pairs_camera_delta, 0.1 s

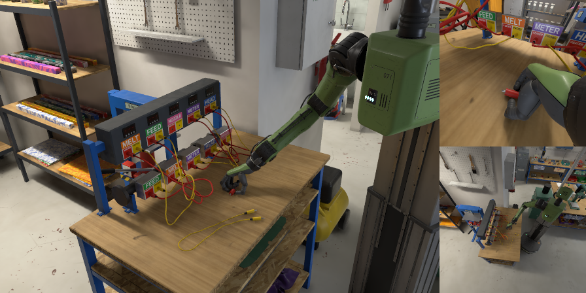R 51 193 1458, -16 98 9, -90 -18 40, 14, tips 17 26 106, 17 68 107, 6 43 74, -10 40 66. Base. Camera 855, -3 -88 -47

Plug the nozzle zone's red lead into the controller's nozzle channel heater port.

position x=+0 y=+0 z=+0 rotation rx=+0.1 ry=+0.0 rz=+0.1 grip=-1 thumb thumb_x=+0 thumb_y=+2 thumb_z=+0 index index_x=+0 index_y=-2 index_z=+0 middle middle_x=+0 middle_y=+0 middle_z=+0 ring ring_x=+0 ring_y=+0 ring_z=+0 | base forward=+0 left=+0 turn_left=+0.0
